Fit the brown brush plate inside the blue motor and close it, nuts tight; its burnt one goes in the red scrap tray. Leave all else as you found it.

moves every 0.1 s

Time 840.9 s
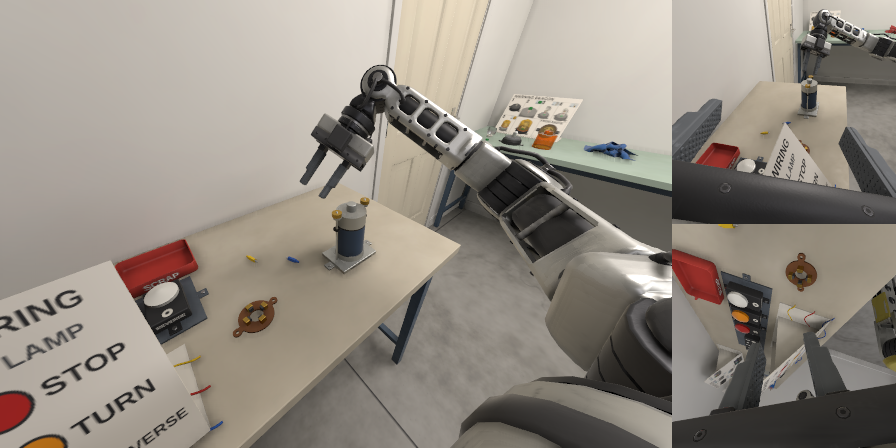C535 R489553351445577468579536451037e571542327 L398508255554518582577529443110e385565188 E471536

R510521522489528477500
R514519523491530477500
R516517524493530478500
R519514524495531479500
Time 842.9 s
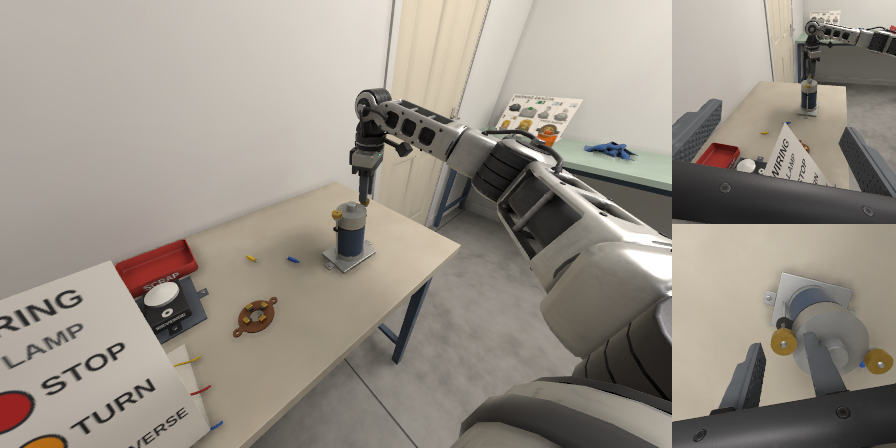C535 R520575382500600500461500408037e567534329 L398508255554518582577529443110e385565188 E471536

R499516500
R500509500
hold
hold
R500500500
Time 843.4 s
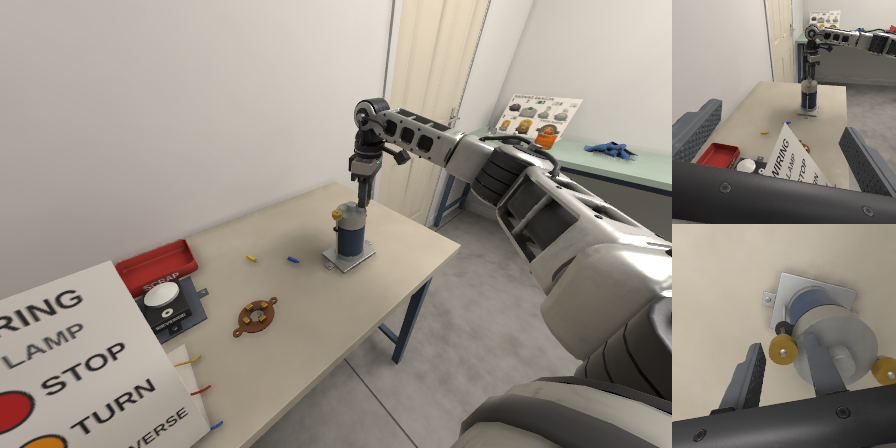C535 R520578382500600500461500408037e567536329 L398508255554518582577529443110e385565188 E471536

R500500500500500500463
hold
hold
hold
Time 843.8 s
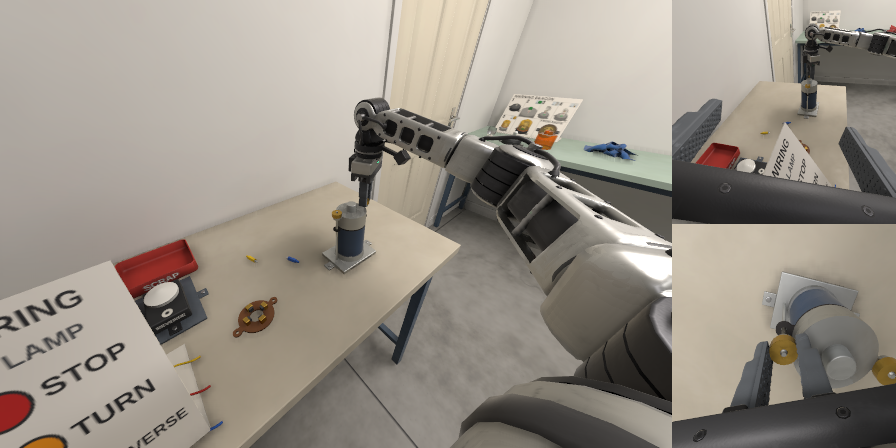C535 R520578382500600500461500408023e567536329 L398508255554518582577529443110e385565188 E471536

R500500499500496500500
R500500499500476500500
R500500500500453500500
R500500500500441500500
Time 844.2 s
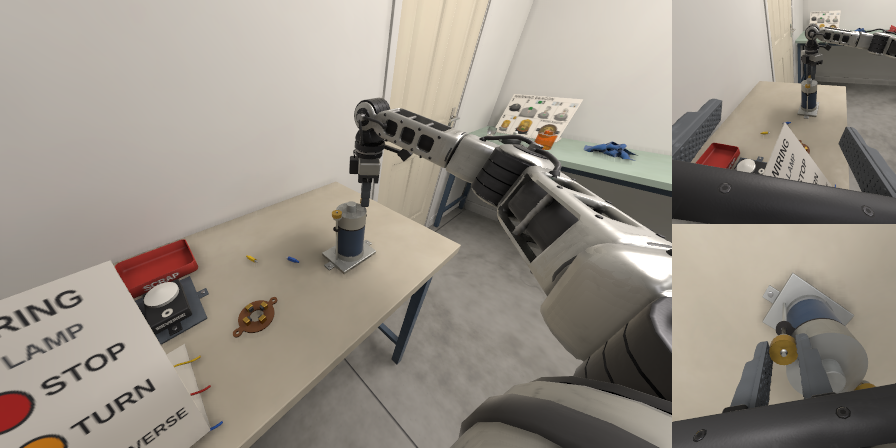C535 R520578382500600500505500400024e567536329 L398508255554518582577529443110e385565188 E471536

R500500500500440500500
R500500500500440500500
R500500500500440500500
R500500500500441500500
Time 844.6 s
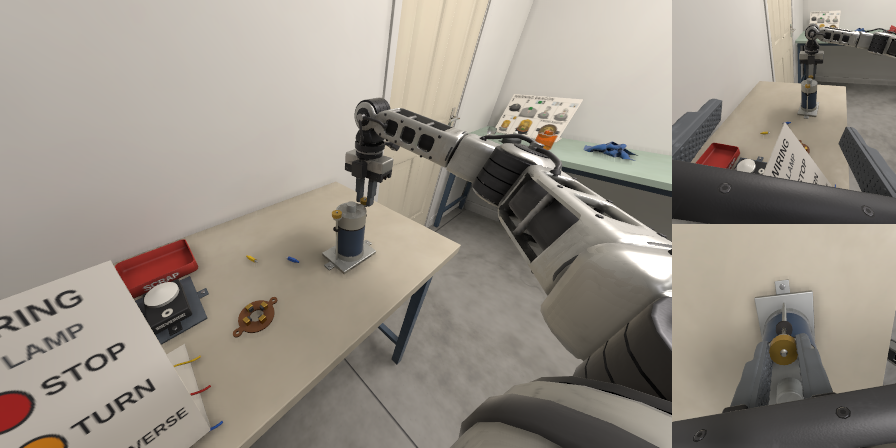C535 R520578382500600500580500440024e567535329 L398508255554518582577529443110e385565188 E471536

R500500500500441500500
R500500500500440500500
R500500500500440500500
R500500500500441500500
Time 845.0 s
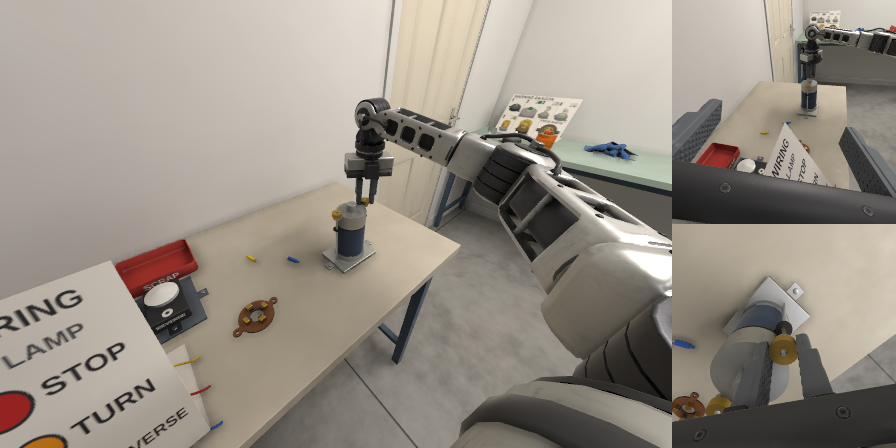C535 R520578382500600500597500523024e567535329 L398508255554518582577529443110e385565188 E471536

R499500500500441500500
R499500500500440500500
R499500500500440500500
R500500500500440500500
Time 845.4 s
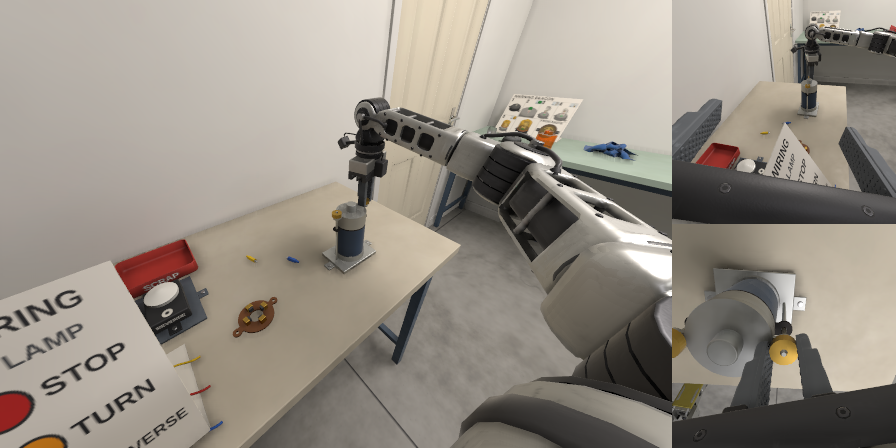C535 R520578382500600500545500590024e567535329 L398508255554518582577529443110e385565188 E471536

R500500500500440500500
R499500500500441500500
R499500500500441500500
R499500500500440500500
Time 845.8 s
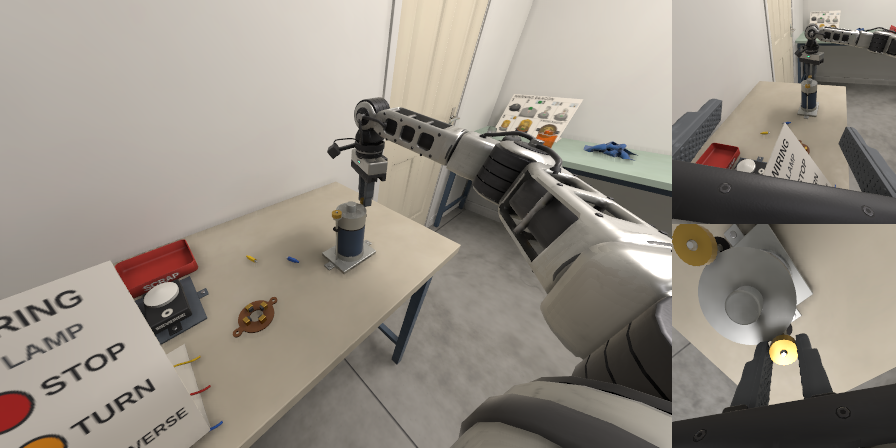C535 R520578382500600500460500592024e567534329 L398508255554518582577529443110e385565188 E471536

R499500500500440500500
R499500500500440501500
R499500500500440501500
R499500500500441500500
